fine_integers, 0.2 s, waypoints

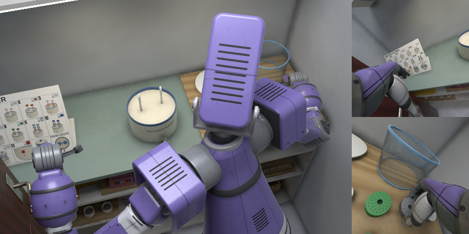R 302 -658 25, 0 0 -100, 70 -71 0, 46, tips 15 16 125, 24 77 126, 6 77 126, -10 40 66. L 392 376 312, 0 0 -100, -100 0 0, 96, tips 15 12 123, 21 -106 124, 4 -106 125, -13 -107 122. Base. Camera -337 417 1307, 51 -36 -78, -61 -80 -3
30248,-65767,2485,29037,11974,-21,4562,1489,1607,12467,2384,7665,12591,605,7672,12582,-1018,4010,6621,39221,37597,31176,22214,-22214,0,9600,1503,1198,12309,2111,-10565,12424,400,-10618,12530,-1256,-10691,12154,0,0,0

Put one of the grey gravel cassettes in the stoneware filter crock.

30225,-65770,2464,29039,11968,-24,2870,1594,3240,12163,2286,7043,12485,605,7101,12379,-1018,4010,6375,39217,37601,31164,22215,-22212,-11,9600,1503,1198,12309,2111,-10565,12424,400,-10618,12530,-1256,-10691,12154,-6,24,0
